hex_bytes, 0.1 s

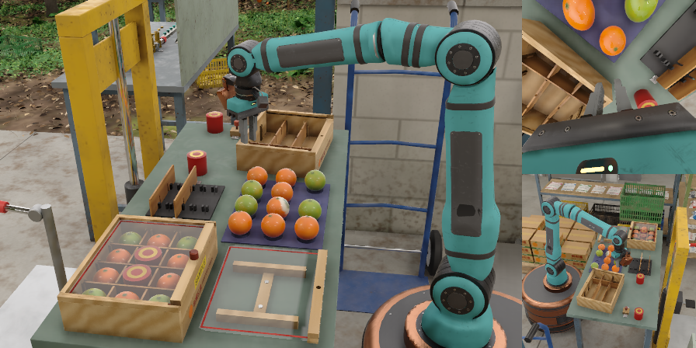R -46 642 1470, -1 100 2, -75 0 -66, 20. Base. Camera 1570, -1 46 89, 100 2 0

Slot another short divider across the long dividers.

84B9698078007F198AC39800800800
